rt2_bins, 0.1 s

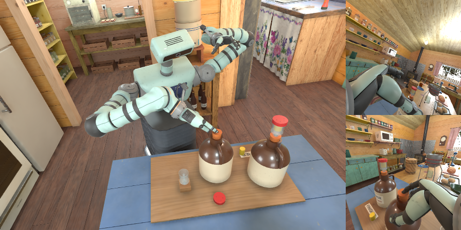R 612 -34 222, 0 68 -73, 100 2 3, 37, tips 13 6 104, 16 74 105, 5 36 62. L 396 178 396, 73 -64 -25, -69 -66 -29, 81, tips 13 10 103, 18 -89 104, 3 -89 105. Camera 1067 -333 693, -75 27 -60, 41 91 -10

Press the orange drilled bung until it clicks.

0 129 128 126 128 128 128 142 128 128 128 128 128 128 128 128 128 128 128 128 128 128 128 0 128 128 128 128 128 128 128 128 128
